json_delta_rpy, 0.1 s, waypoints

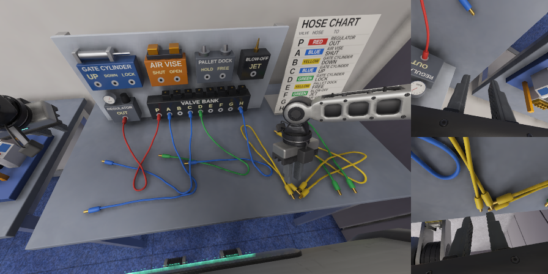R 274 -295 67, -49 -9 -87, 19 -98 0, 23. L 450 380 178, 47 17 -87, -34 94 0, 30. Base. Head -7 52. Camera 115 -9 511, 61 -8 -79, -12 -99 0

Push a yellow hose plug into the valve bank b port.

{"right": {"position": {"x": -30.2, "y": -3.9, "z": -14.5}, "rotation": {"roll": 0.1, "pitch": 0.1, "yaw": 0.6}, "grip": 0.19}, "left": {"position": {"x": 0.6, "y": -1.1, "z": 0.6}, "rotation": {"roll": 0.1, "pitch": -0.2, "yaw": -0.3}}, "base": {"forward": 0.5, "left": 0.0, "turn_left": 0.0}, "head": {"pan": 0.0, "tilt": -0.2}}
